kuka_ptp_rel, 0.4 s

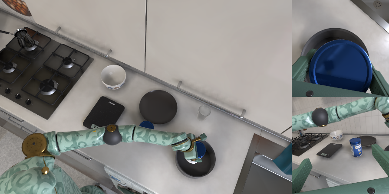R joints 26 33 5 128 -99 88 -56, 389 -145 313, 18 98 -11, 98 -18 1, 110. L joints 91 0 -70 31 -140 75 -4, 742 66 190, 54 -13 -83, -25 -97 0, 84. Torso joints 369. Camera 380 -177 1411, 15 43 -89, 96 -30 2

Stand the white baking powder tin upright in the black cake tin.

R: PTP_REL {A1 -0.03, A2 0.01, A3 0.06, A4 0.02, A5 0.03, A6 0.01, A7 -0.01}
L: PTP_REL {A1 -4.32, A2 0.85, A3 -0.72, A4 2.23, A5 -1.04, A6 -3.86, A7 3.34}
L: GRIP(74.7)
